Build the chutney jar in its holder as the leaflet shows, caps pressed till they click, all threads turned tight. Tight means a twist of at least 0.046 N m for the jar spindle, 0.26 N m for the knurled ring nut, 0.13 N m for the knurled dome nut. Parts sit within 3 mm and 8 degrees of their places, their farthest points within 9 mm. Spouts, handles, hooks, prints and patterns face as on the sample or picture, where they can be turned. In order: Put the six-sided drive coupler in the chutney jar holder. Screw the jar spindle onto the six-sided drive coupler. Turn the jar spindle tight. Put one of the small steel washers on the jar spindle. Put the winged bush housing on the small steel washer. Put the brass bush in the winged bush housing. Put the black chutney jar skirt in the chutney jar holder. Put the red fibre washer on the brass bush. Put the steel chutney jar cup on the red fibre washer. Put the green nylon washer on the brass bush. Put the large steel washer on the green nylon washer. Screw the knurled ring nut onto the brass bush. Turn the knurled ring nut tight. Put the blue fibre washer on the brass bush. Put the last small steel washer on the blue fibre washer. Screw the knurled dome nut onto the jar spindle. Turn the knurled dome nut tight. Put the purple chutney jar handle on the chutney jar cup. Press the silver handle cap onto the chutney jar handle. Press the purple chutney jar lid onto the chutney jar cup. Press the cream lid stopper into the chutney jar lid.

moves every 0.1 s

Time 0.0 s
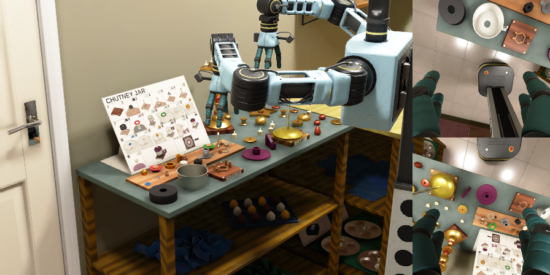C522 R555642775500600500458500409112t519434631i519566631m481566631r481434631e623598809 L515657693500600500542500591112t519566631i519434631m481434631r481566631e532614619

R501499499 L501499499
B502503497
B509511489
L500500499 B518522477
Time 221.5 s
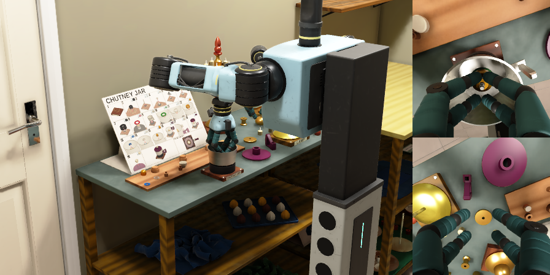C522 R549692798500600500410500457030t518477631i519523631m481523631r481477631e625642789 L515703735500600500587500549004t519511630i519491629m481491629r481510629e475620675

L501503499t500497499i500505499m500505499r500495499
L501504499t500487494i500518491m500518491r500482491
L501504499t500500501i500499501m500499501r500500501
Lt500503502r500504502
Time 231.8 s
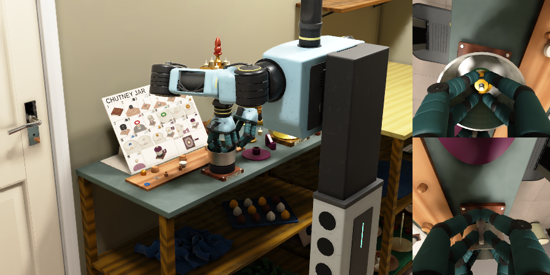C522 R529703751470590468573500432000t518493630i519506630m481510631r481490631e619650786 L515704735499600500415500553005t519511631i519490631m481490631r481510631e475624675

R504501498
R504502498
R503503499
R502504499
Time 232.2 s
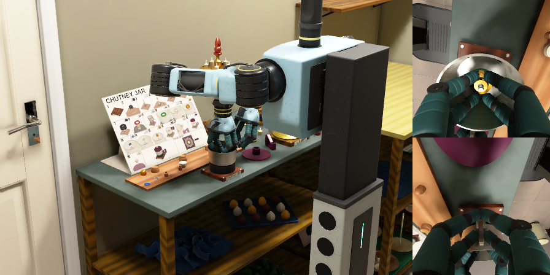C522 R530703750470590468573500432000t518493630i519506630m481510631r481490631e620650786 L515704734499600500415499553005t519511631i519490631m481490631r481510631e475624675

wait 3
Lr500501500
hold
L500500499r500501501
hold
R500500498 Lr500501501
R501501497
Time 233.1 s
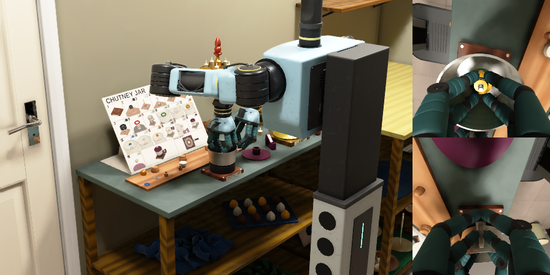C522 R530704751470590468573500432000t518493630i519506630m481510631r481490631e621650786 L515704734499600500415499553005t519511631i519490631m481490631r481511632e475624675

R502501496
R503501496t500501499
Lr500500499
R502499497
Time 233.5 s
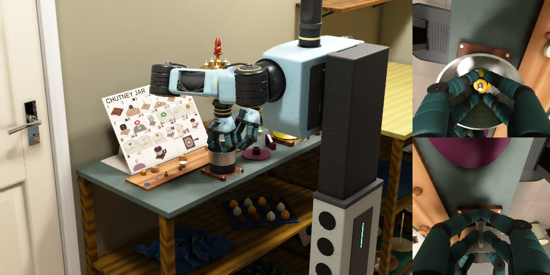C522 R530704750470590468573500432000t518493630i519506630m481510631r481489631e621651786 L515705735499600500415499553005t519511631i519489631m481490631r481511632e475624675

hold
Rt500502500
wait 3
R501500499
R501501500
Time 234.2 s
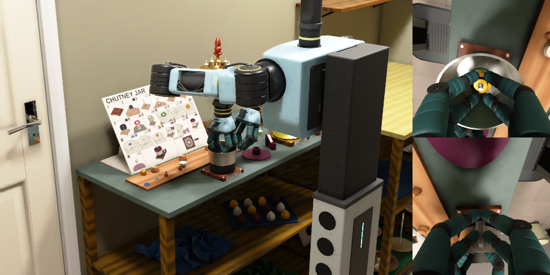C522 R531704750470590468573500432000t518493631i519506630m481510631r481489631e621651786 L515705735499600500415499553005t519511631i519489631m481490631r481511631e475624675

L500502499
R501502500 L500504499
L500506499
L500508499
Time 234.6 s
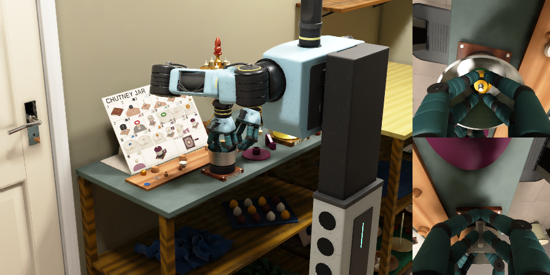C522 R531705750470590468573500432000t518493631i519506630m481510631r481489631e621651786 L515705735499600500415500553005t519511631i519490631m481490631r481511631e475625675

L500510499
L499511499i500500501m500501500r500499500
L499511500t500496498i500504499m500506497r500494498
Lt500492497i500508498m500511496r500490496
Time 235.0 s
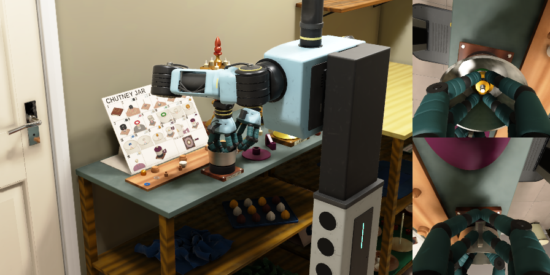C522 R531705750470590468573500432000t518493631i519506630m481509631r481489631e621651786 L515706734499600499415500553004t519512631i519492629m481491630r481510631e475625675

L498510500t500489496i500512496m500514494r500486494
Lt500488495i500514495m500513493r500484492
Lt499489495
L499508498501500499500t499491496i500507497m500512494r500489494
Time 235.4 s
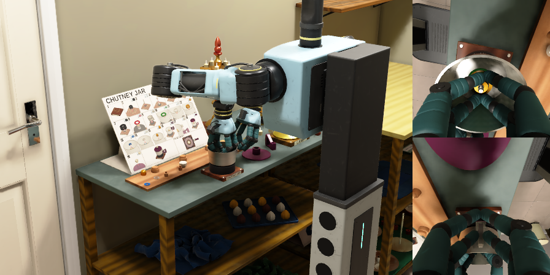C522 R531705750470590468573500432000t518493631i519506630m481510631r481489631e621651786 L515706735499600500415499553000t520510630i519498626m481494629r481506629e475625675

Lt499492497i500505499m500511495r500491496
hold
Lr500491495
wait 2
R499500500
R499500501
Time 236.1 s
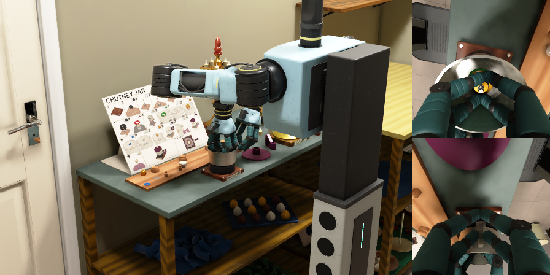C522 R531705750470590468573500432000t518493631i519506630m481510631r481489631e621651786 L515706735499600500415499553000t520510630i519498626m481494629r481506629e475625675

hold
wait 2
L499503498
L499499498r500491496
L499497498t499495498i500500501m500506497r500495497
